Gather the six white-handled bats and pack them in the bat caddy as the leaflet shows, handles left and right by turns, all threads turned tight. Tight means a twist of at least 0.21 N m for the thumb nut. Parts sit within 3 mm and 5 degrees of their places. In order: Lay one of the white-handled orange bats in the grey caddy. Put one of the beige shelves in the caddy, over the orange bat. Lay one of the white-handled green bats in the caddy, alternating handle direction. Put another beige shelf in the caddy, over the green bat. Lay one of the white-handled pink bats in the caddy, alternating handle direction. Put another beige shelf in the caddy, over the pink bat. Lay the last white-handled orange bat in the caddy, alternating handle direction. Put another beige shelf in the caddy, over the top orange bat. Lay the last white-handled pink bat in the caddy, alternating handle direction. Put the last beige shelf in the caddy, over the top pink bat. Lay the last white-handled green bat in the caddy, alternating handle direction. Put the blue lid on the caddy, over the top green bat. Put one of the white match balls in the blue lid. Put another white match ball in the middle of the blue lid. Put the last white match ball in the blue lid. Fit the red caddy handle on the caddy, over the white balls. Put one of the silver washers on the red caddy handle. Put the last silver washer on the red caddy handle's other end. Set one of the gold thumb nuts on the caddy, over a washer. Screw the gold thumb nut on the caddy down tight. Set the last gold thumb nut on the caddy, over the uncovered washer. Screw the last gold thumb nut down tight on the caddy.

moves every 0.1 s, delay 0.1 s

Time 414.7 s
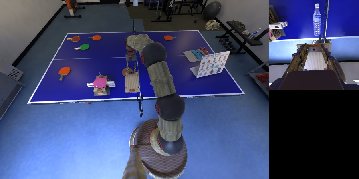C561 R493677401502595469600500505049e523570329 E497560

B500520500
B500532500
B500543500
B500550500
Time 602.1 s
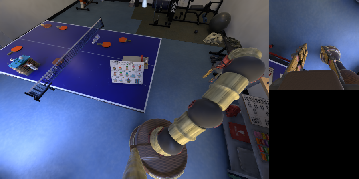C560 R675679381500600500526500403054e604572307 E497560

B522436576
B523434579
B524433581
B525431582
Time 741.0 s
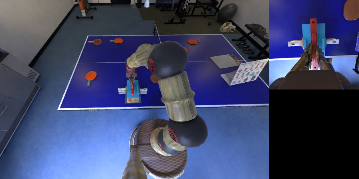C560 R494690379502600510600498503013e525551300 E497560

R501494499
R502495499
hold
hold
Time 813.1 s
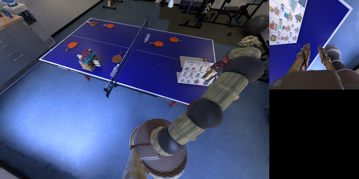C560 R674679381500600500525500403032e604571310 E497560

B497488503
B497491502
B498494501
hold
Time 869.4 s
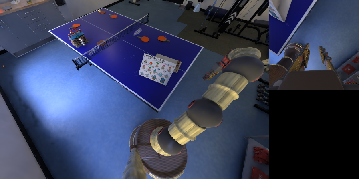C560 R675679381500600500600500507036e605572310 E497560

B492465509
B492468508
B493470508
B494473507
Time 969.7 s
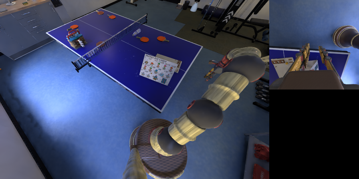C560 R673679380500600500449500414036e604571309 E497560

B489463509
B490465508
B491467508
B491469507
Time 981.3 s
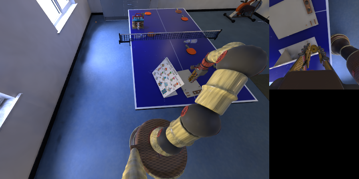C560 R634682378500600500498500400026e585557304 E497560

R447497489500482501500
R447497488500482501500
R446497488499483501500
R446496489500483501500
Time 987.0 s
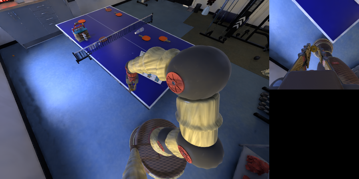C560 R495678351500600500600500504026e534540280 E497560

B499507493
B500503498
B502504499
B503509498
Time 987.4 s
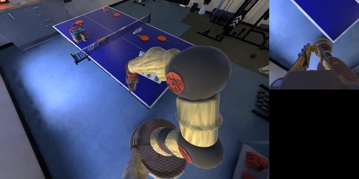C560 R495678351500600500600500504026e532540280 E497560

B504514497
B506519496
R499498499 B507524495
B508529493
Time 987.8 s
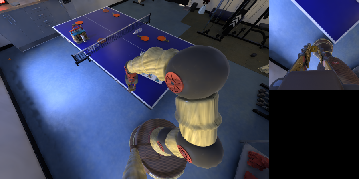C560 R494678351500600500600500505026e532540280 E497560

B510533492
B511537491
B512541490
B514545490
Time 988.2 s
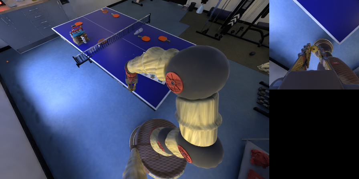C560 R494678351500600500600500505026e533540279 E497560

B515549489
B516552488
B517555487
B518559486
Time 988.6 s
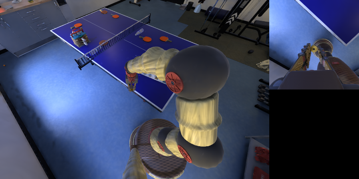C560 R494678351500600500600500505026e534540279 E497560

B518562486
B519564485
B520565484
B521567484
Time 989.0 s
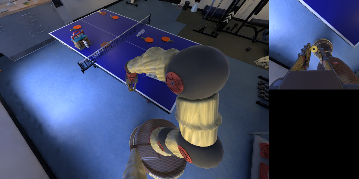C560 R494678351500600500600500505026e535540279 E497560

B521569484
B522571484
B522572483
B522572483
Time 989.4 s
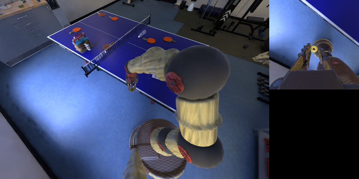C560 R494678351500600500600500505026e535540279 E497560

B522572483
B522572483
B522572483
B522571484
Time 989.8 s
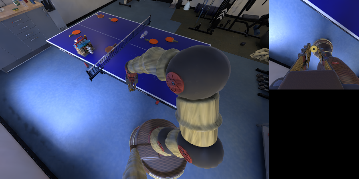C560 R495678351500600500600500505026e536540279 E497560

B521570484
B521569484
B521567484
B520565485
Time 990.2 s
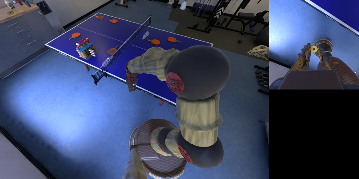C560 R495678351500600500600500505026e536540279 E497560

B519563485
B518561486
B517558487
B517554487
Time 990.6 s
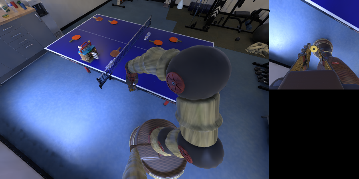C560 R495678350500600500600500505026e535540279 E497560

B516551488
B514547489
B513544490
B512540491
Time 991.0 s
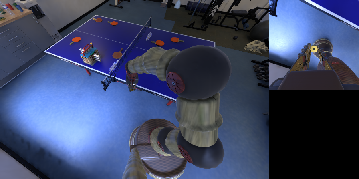C560 R495678350500600500600500505026e535540278 E497560

B511535491
B509531492
B508527494
B507522495
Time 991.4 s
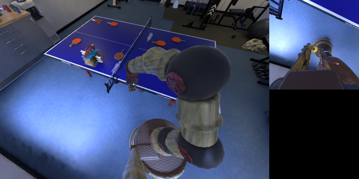C560 R495678350500600500600500505026e534540279 E497560

B505517496
B503513497
B502508498
hold
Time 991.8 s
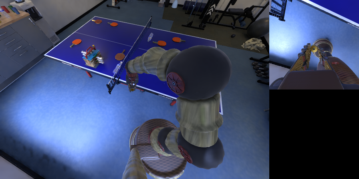C560 R495678350500600500600500505026e533540279 E497560

hold
hold
B500501500
B501504499
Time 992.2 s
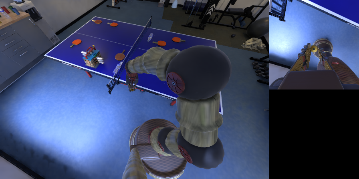C560 R495678351500600500600500505026e532540279 E497560

B503509497
B505514496
B507518495
B508523494
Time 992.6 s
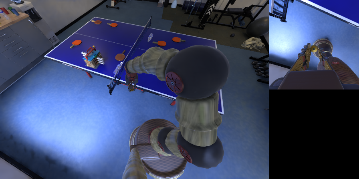C560 R494678351500600500600500505026e532540280 E497560

B509528493
B511532491
B513536490
B514540489
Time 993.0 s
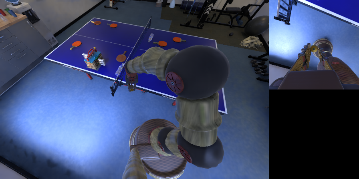C560 R494678351500600500600500505026e533540279 E497560

B515544488
B517548487
B518552486
B519555485
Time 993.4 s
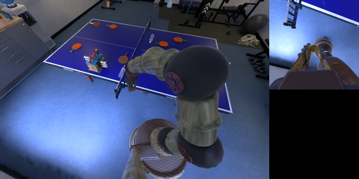C560 R494678351500600500600500505026e534540279 E497560

B521557484
B522560483
B522563483
B523565482
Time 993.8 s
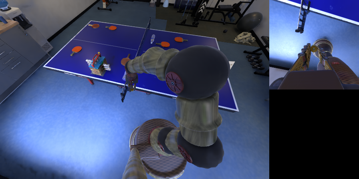C560 R494678351500600500600500505026e535540279 E497560

B524567482
B524568482
B524569481
B525570481
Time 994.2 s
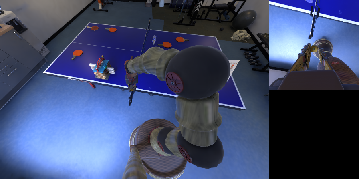C560 R494678351500600500600500505026e535540279 E497560

B526571481
B526571480
B525571480
B525571481
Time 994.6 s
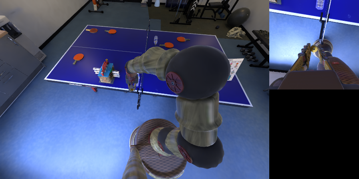C560 R495678351500600500600500505026e536540279 E497560

B525570481
B525569481
B524567481
B523566482
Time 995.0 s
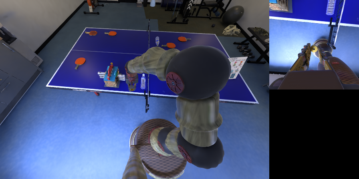C560 R495678351500600500600500505026e536540279 E497560

B523564483
B522562483
B521559484
B520556484
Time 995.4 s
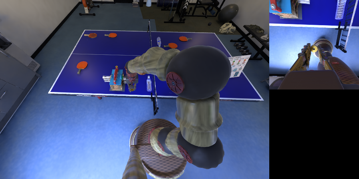C560 R495678351500600500600500505026e535540278 E497560

B519553485
B518550486
B516547488
B515543489
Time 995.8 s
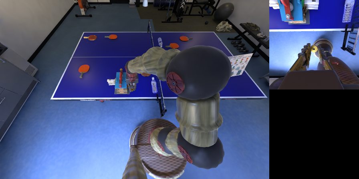C560 R495678350500600500600500505026e535540278 E497560

B514539489
B512535490
B510531492
B509526493
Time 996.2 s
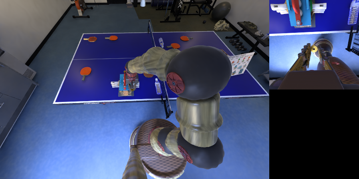C560 R495678350500600500600500505026e534540278 E497560

B508521494
B506517495
B504512497
B502507498
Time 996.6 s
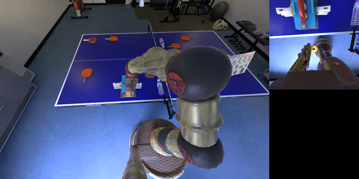C560 R495678350500600500600500505026e533540279 E497560

B502503499
B506503500
B514505500
B523508500
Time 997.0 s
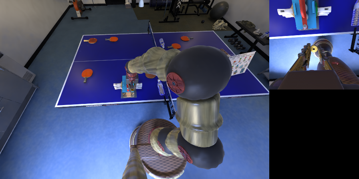C560 R495677351500600500600500505026e532540280 E497560

B530511499
B534513499
B535514500
B533513500
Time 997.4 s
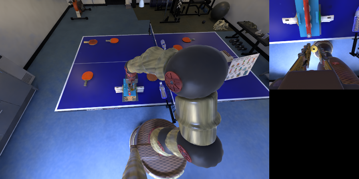C560 R494678351500600499600500505026e532540278 E497560

B528511499
B520508499
B511504500
hold
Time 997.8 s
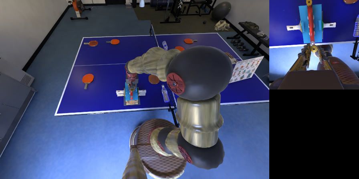C561 R495678349500600500600500505026e533540277 E497560

hold
hold
hold
R500500501
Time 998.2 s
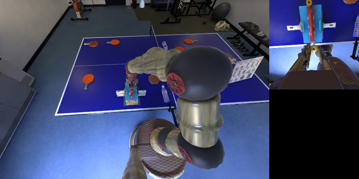C560 R495678351500600500600500505026e532540280 E497560

R500503499
R500508497
R499517494500499500500
R498525493
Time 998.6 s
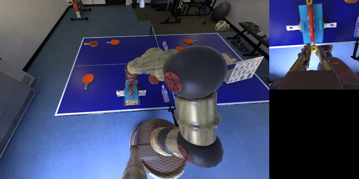C560 R494681350500600500600500505026e531541280 E497560

R497532493500499500500
R497533494501499500500
R499529495501499500500
R500520497
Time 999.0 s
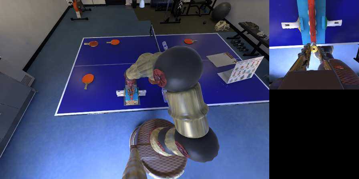C560 R493695347501600500600499506026e527545287 E497560

R501513498
R501508499
R501503499
hold
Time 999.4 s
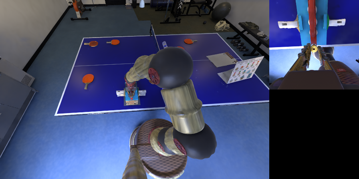C560 R493701347501600500600499507026e524548291 E497560

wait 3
R502499499
R503499499
hold
hold
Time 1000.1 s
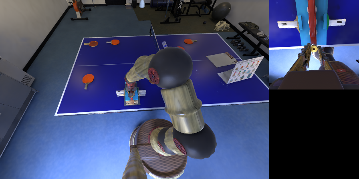C560 R493701347501600500600499507026e524549291 E497560

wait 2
R501500499
R500501499
R500502499
R501503499
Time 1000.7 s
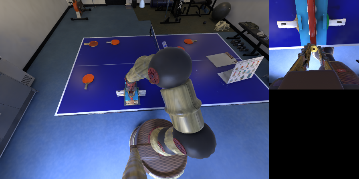C560 R493702347501600500600499507026e524549291 E497560

R501503499
R501498499
hold
hold
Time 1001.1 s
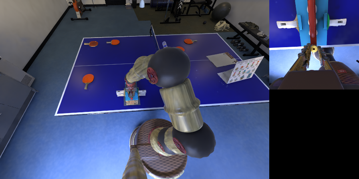C560 R493703347501600500600499507026e523550292 E497560

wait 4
R501499499
R501500499
R501501499
hold
